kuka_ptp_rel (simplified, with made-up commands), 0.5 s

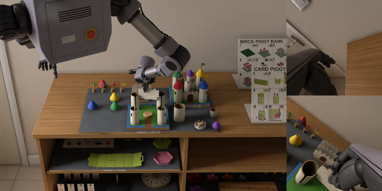R joints -45 32 105 -14 -38 72, 221 -468 153, -3 1 -100, 82 -57 -3, 0, tips 15 40 124, 21 54 125, 5 52 125, -12 42 56, -28 40 51. L joints 53 -23 8 136 33 -135, 615 -95 184, 0 0 -100, -100 0 0, 96, tips 15 12 123, 26 -105 124, 5 -106 125, -16 -106 122, -40 -102 103. Torso joints 709. Base. Camera -1389 497 1251, 74 -44 -52, -51 -86 -1

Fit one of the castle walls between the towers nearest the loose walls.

R: PTP_REL {A1 -4.07, A2 6.99, A3 3.33, A4 3.07, A5 3.99, A6 -2.17}
L: PTP_REL {A1 0.02, A2 -0.01, A3 -0.05, A4 -0.03, A5 -0.02, A6 0.05}
